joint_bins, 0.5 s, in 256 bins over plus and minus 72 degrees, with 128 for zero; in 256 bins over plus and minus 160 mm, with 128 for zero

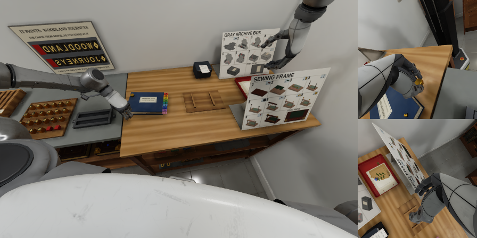R joints 110 69 -106 86 -69 78 -9, 666 -275 1236, 54 36 -76, -53 -55 -64, 60, tips 12 13 134, 25 88 135, 7 89 136, -11 89 131. L joints 67 83 -106 95 -38 55 60, 450 372 943, 0 0 -100, 36 93 0, 14, tips 16 -36 133, 26 -66 135, 7 -67 135, -11 -44 64. Torso joints 822. Base. Head 9 57. Camera 124 11 1507, 53 9 -84, 16 -99 0

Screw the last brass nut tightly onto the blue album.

128 128 128 128 128 128 128 146 128 128 128 128 128 128 128 128 128 128 128 128 127 136 125 136 148 79 173 2 127 133 130 129 126 129 128 127 129 128 127 127 129 128 128 128 128 128
